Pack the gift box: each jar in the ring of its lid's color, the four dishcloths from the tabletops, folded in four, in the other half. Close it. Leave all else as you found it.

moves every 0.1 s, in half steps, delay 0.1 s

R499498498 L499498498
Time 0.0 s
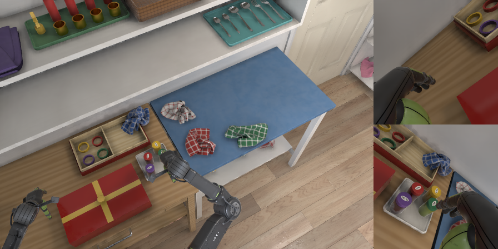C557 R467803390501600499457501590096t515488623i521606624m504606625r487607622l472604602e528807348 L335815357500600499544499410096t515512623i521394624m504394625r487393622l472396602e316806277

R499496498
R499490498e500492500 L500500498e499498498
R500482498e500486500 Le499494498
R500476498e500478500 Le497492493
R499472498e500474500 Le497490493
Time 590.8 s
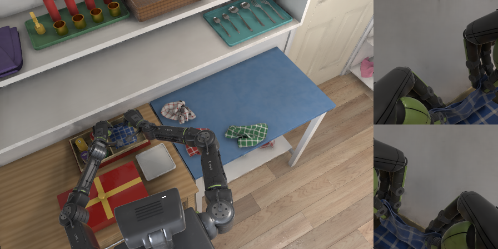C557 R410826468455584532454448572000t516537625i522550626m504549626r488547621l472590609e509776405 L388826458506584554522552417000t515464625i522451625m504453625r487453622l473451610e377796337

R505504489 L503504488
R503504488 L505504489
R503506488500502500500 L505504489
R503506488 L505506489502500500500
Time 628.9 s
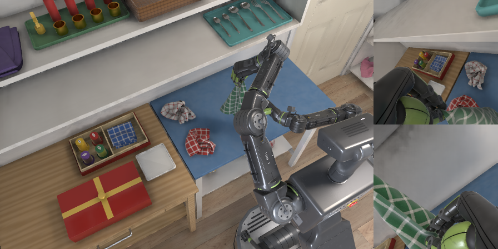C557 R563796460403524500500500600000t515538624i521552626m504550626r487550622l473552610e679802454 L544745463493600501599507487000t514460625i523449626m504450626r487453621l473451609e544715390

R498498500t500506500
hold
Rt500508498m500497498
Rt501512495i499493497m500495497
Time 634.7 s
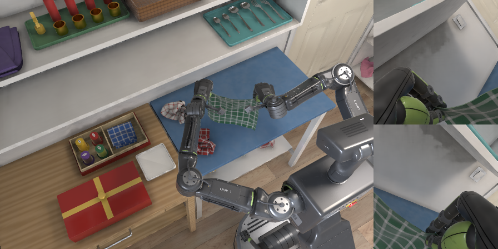C557 R566774463496593537489463592000t515539625i521551626m504547626r487547622l473549610e641734454 L513774474515582555479558421000t513460625i523449626m504449626r487453621l473451609e491755355

R504498501 L506498501
hold
L506496499
R504500499
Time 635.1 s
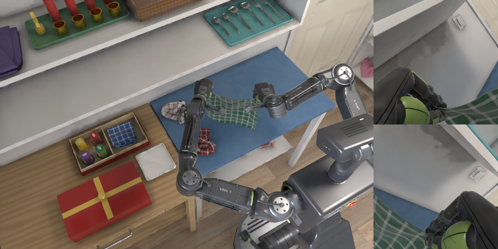C557 R566774463496593537489463592000t515539625i521551626m504547626r487547622l473549610e641734454 L513774475515582555479557421000t513460625i523449626m504449626r487453621l473451609e491755355

hold
hold
hold
hold
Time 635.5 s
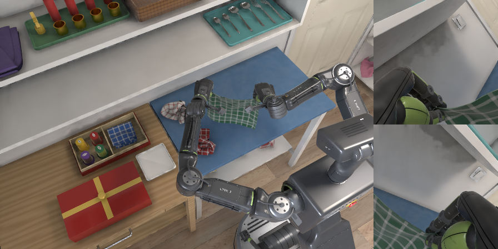C557 R567774463495593537489463592000t515539625i521551626m504547626r487547622l473549610e641734454 L514774475515582555479557421000t513460625i523449626m504449626r487453621l473451609e491755355

hold
hold
hold
hold
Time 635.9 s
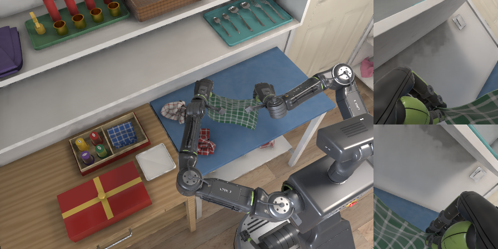C557 R567774463495593537489463592000t515539625i521551626m504547626r487547622l473549610e641734454 L514774475515582555479557421000t513460625i523449626m504449626r487453621l473451609e491755355

hold
hold
hold
B500500498
B500502490
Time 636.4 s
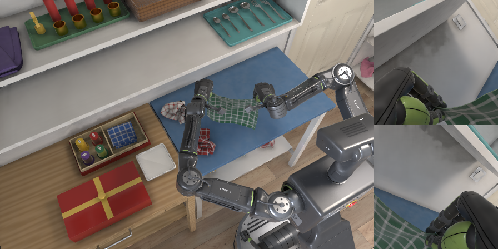C557 R567774463495593537489463592000t515539625i521551626m504547626r487547622l473549610e641734454 L514774475515582555479557421000t513460625i523449626m504449626r487453621l473451609e491755355

B501506479
B501511468
B501514459
B502517449
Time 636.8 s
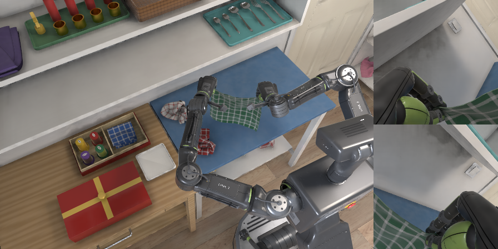C557 R571774465497593537494463593000t515539625i521551626m504547626r487547622l473549610e645734452 L519774480518582554475557422000t513460625i523449626m504449626r487453621l473451609e490755362

B503520441
B503522433
B503523428
B503525423
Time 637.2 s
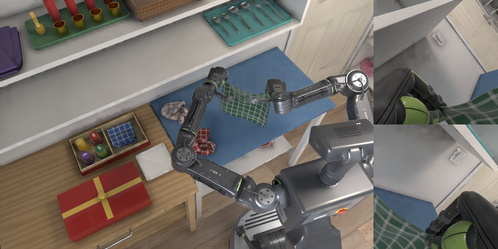C557 R583774469504593537510463592000t515539625i521551626m504547626r487547622l473549610e654734444 L534774492527582551462557428000t513460625i523449626m504449626r487453621l473451609e486755381

B504526422
B504526421
B504526420
B503526423
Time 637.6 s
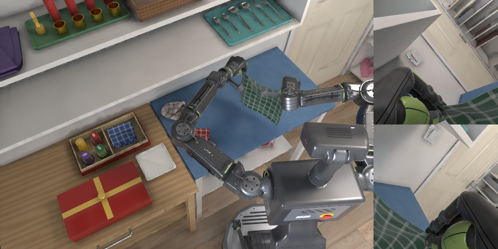C557 R601774471512593535531463587000t515539625i521551626m504547626r487547622l473549610e664734430 L559774505538582543446557438000t513460625i523449626m504449626r487453621l473451609e486755409

B503525425
B503522431
R503496497 B503521437
B503519444
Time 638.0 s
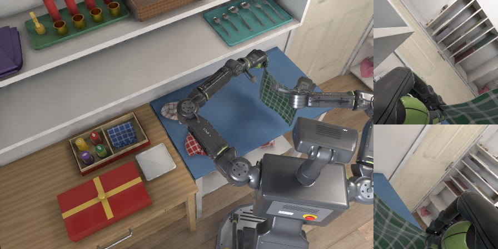C557 R618774469520593531550463578000t515539625i521551626m504547626r487547622l473549610e670734415 L584774512547582533434557452000t513460625i523449626m504449626r487453621l473451609e492755434

B502515453
B501512463
B501509474
B501505484
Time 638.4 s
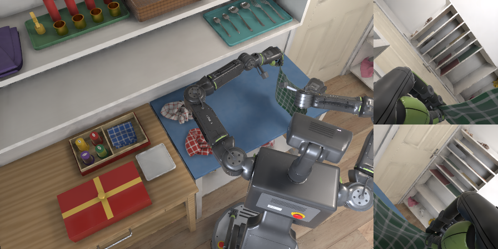C557 R628774467524593528560463571000t515539625i521551626m504547626r487547622l473549610e673734405 L600774514551582527428557461000t513460625i523449626m504449626r487453621l473451609e499755449

hold
hold
hold
hold
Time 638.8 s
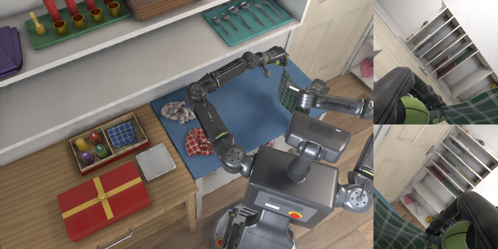C557 R631774466525593528563463569000t515539625i521551626m504547626r487547622l473549610e673734403 L605774513552582525426557464000t513460625i523450626m504449626r487453621l473451609e500755452

hold
hold
hold
hold
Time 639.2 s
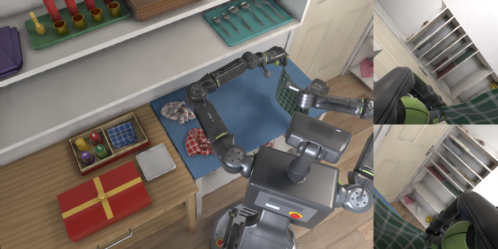C557 R631774466525593528562463569000t515539625i521551626m504547626r487547622l473549610e673734403 L605774513552582525427557464000t513460625i523450626m504449626r487453621l473451609e500755452

hold
hold
hold
hold
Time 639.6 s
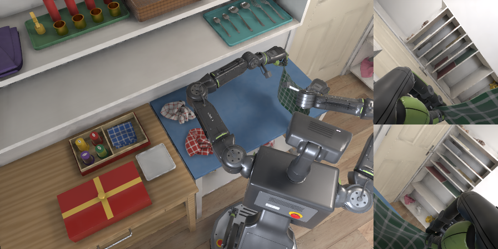C557 R631774466525593528562463569000t515539625i521551626m504547626r487547622l473549610e673734403 L605774513552582525427557464000t513460625i523450626m504449626r487453621l473451609e500755452

hold
hold
hold
hold
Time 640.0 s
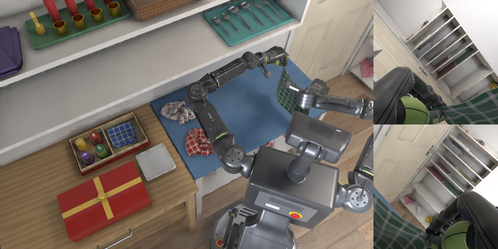C557 R631774466525593528562463569000t515539625i521551626m504547626r487547622l473549610e673734403 L605774513552582525427557464000t513460625i523450626m504449626r487453621l473451609e500755452

hold
hold
hold
hold
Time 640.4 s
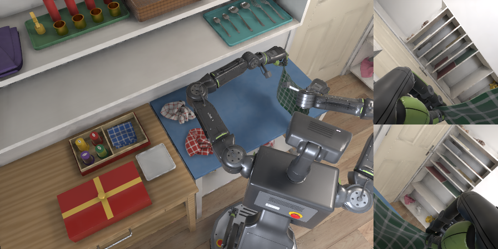C557 R631774466525593528562463569000t515539625i521551626m504547626r487547622l473549610e673734403 L605774513552582525427557464000t513460625i523450626m504449626r487453621l473451609e500755452

hold
hold
hold
hold
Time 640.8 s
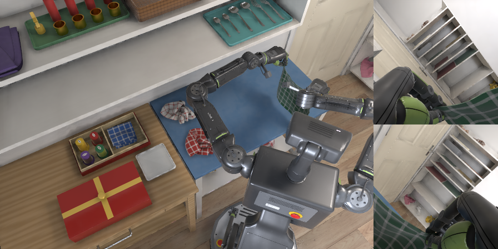C557 R631774466525593528562463569000t515539625i521551626m504547626r487547622l473549610e673734403 L605774513552582525427557464000t513460625i523450626m504449626r487453621l473451609e500755452

hold
hold
hold
hold
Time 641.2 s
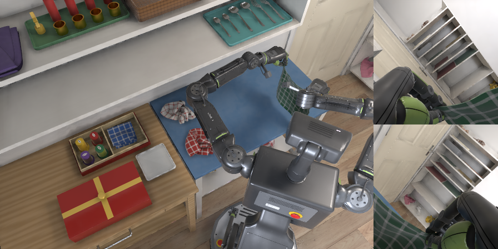C557 R631774466525593528562463569000t515539625i521551626m504547626r487547622l473549610e673734403 L605774513552582525427557464000t513460625i523450626m504449626r487453621l473451609e500755452

R514502503e504492493 L513500505
R526504510e509484486 L527504515
R538506515e516492485 L540508522500502500500
R542510516500502500500e521506490 L544510524502502500500
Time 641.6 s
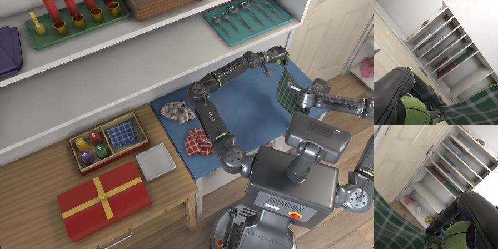C557 R633775467525593528562463569000t515539625i521551626m504547626r487547622l473549610e674732402 L607775515552582525427557464000t513460625i522450626m504449626r487453621l473451609e503755454

R541518518e522516495 L542518524
R534526514e519518496 L534524520
R516536504500500502500 L515534508500500502500
R494542492497500503500 L493540494499500504500
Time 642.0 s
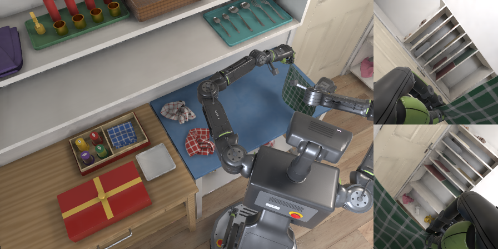C557 R642779471525593527563463568000t515539625i521551626m504547626r487547622l473549610e678734400 L616779521552582524426557465000t513460625i523450626m504449626r487453621l473451609e513759457

R476540486497500503500 L476538486499500506500
R469538483497500503500 L469538483496500507500
R467536482495500503500 L468536480496500507500
R468536480495500505500 L468536480496500509500
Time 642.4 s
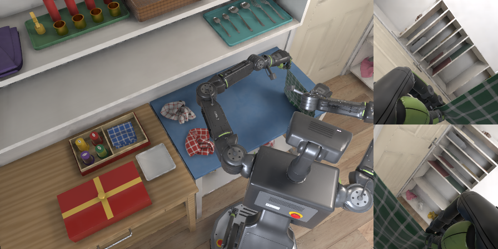C557 R638788469523594525564466569000t515539625i521551626m504547626r487547622l473549610e677739403 L612788519549584523424554464000t513460625i523450626m504449626r487453621l473451609e510762457

R466534480495500505500e482512516 L468532480495500511500
R466534480497500505500 L466532478495500511500
R466532480497500505500 L466530478496500509500e476498490
R466532478495500505500 L468532480496500509500e479496491
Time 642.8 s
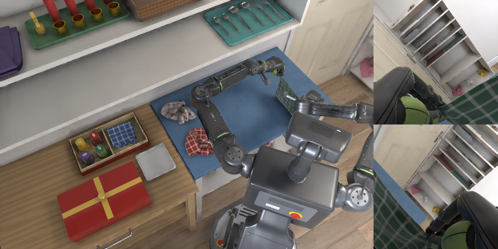C557 R630796465520596522565470570000t515539625i521551626m504547626r487547622l473549610e673742407 L605796515542588520420547462000t513460625i523450626m504449626r487453621l473451609e503762454

R466532480493500504500 L468532480495500511500
R466534480495500505500 L466532480495500513500
R466532480495500505500 L466530480495502513500
R466532478494500507500 L466530480495502513500
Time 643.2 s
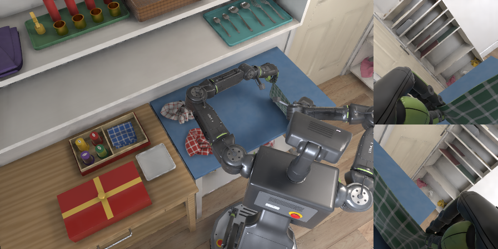C557 R624803462517597518566475571000t515539625i521551626m504547626r487547622l473549610e669747410 L598803512536592517417540461000t513460625i523449626m504449626r487453621l473451609e498761452

R466532480492500506500 L466530480493500513500
R464532479492500506500 L466530480493500513500
R466530480495500505500 L466530480495500513500
R464530479495500505500 L466530480494500515500
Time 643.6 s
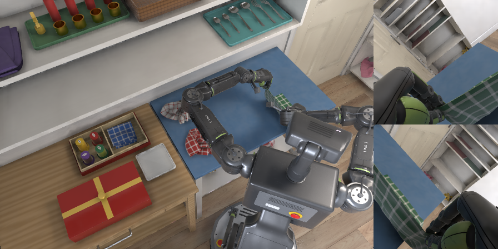C557 R615811457512598513567482572000t515539625i521551626m504547626r487547622l473549610e664752414 L589811507527596512413529459000t513460625i523449626m504449626r487453621l473451609e494762450

R464530479494500507500e473518512 L466528480494500515500
R464530477494500507500e475520511 L466528480495500513500
R466528478494500507500e479536510 L466528480495500513500e487498493
R470526481495500505500e484548509 L470524481495500511500e489496493
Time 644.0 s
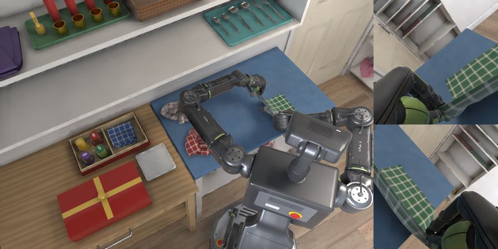C557 R606818453508599509568488573000t515539625i521551626m504547626r487547622l473549610e658756416 L581818503517598508411519458000t513460625i523449626m504449626r487453621l473451609e491762448

R476518486495500505500e488538507 L476518486496500509500e493494494
R484514490 L482514488496500507500e495502497
L494504492e500500500
L499500496e500500500
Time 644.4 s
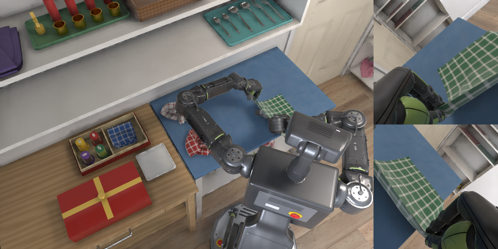C557 R601823450505600505568493573000t515539625i521551626m504547626r487547622l473549610e655764418 L575823500510599505410511458000t513460625i523449626m504449626r487453621l473451609e489761446

R501498496 Le500502500
hold
hold
hold
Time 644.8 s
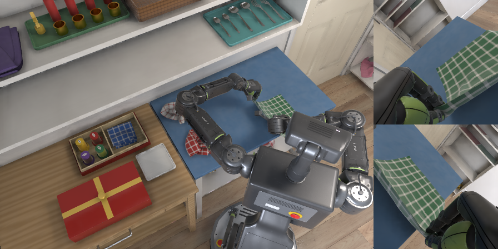C557 R600823450505600505568493573000t515539625i521551626m504547626r487547622l473549610e655764418 L575823500510599505410511458000t513460625i523449626m504449626r487453621l473451609e489761446

L500496498
L500496500
hold
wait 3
R514494501498500501500 L515494499500500502500
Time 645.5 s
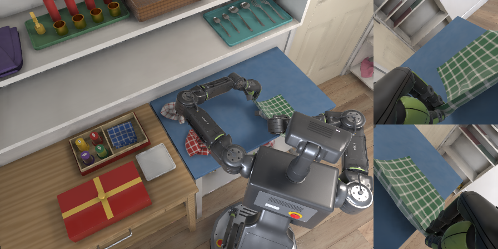C557 R600823450505600505568493573000t515539625i521551626m504547626r487547622l473549610e655764418 L574823500510599505410511458000t513460625i523449626m504449626r487453621l473451609e489761446

R529490507e527476492 L530490503499500504500
R539488509497500503500e531466489 L540488505499500504500
R542488512497500503500e532468487 L543488508499500504500
R542490514497500503500e536484486 L543488510499500506500
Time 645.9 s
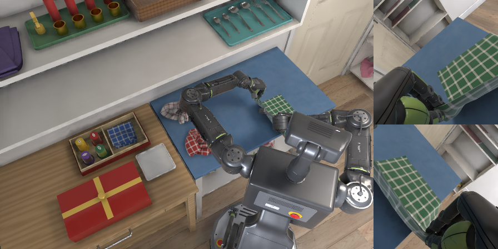C557 R606822452503600503568496573000t515539625i521551626m504547626r487547622l473549610e660760416 L580822502507600504410508458000t513460625i523449626m504449626r487453621l473451609e493760449

R542492516497500503500 L542490512497500505500
R540492515497500503500 L542492514497500505500
R541494518495500503500 L542496516498500508500
R541498518495500505500 L542498516498500508500
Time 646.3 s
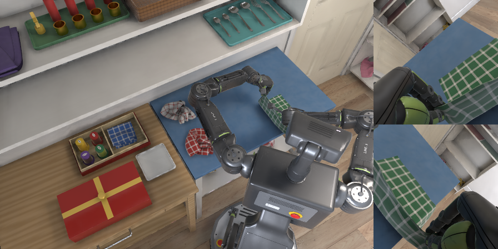C557 R615821456501600501568499573000t515539625i521551626m504547626r487547622l473549610e668758413 L589820505503600501409503458000t513460625i523449626m504449626r487453621l473451609e503758454

R541502518497500505500 L542502516498500508500
R541506518497500505500 L541506518496500507500
R539508517495500505500 L541508518496500507500
R539510517495500505500 L541510518498500508500
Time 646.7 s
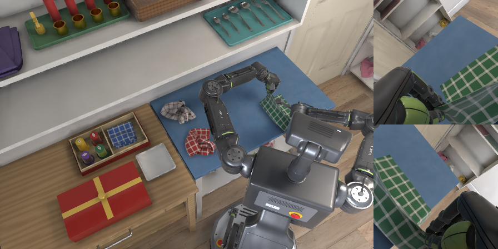C557 R623822460497600497568504573000t515539625i521551626m504547626r487547622l473549610e675759410 L598822509497600498409497458000t513460625i523449626m504449626r487453621l473451609e515759458

R537514517495500505500 L540512515498500508500
R537518517495500505500 L538516515498500508500
R535520516495500505500 L536520514498500510500
R533522516495500505500 L533524516498500510500
